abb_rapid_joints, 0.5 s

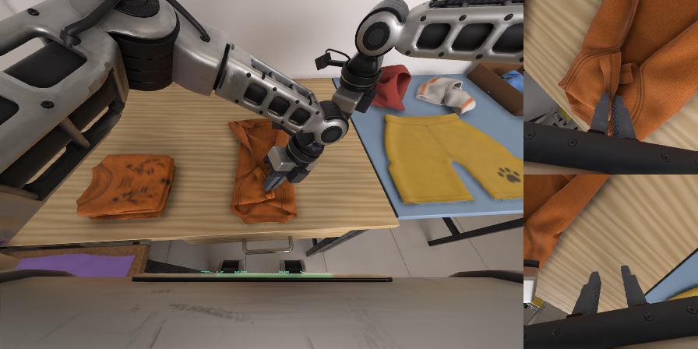R joints 102 44 -106 103 96 -80 2, 447 -185 913, 1 0 -100, 83 -56 0, 31. L joints 97 -13 -119 82 109 -88 109, 326 -21 831, -13 45 -88, 32 -82 -47, 8. Torso joints 374. Base. Head 0 58. Camera 109 0 1232, 53 0 -85, 0 -100 0
T_ROB_R: MoveAbsJ [101.6,43.7,-106.3,102.6,96.2,-79.9,1.6], vmax, fine, tool0;
T_ROB_R: g_MoveTo 31.0;
T_ROB_L: MoveAbsJ [96.6,-12.9,-119.0,82.3,109.3,-88.1,109.0], vmax, fine, tool0;
T_ROB_L: g_MoveTo 7.7;
Set_torso [374.1];
Set_base [0.0,0.0,0.0];
Set_head [0.1,58.1];

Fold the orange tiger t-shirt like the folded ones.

T_ROB_L: MoveAbsJ [96.8,-13.3,-118.4,81.4,109.6,-88.8,108.5], vmax, fine, tool0;
T_ROB_L: g_MoveTo 21.5;
Set_base [0.1,0.0,0.0];
Set_head [0.1,58.0];
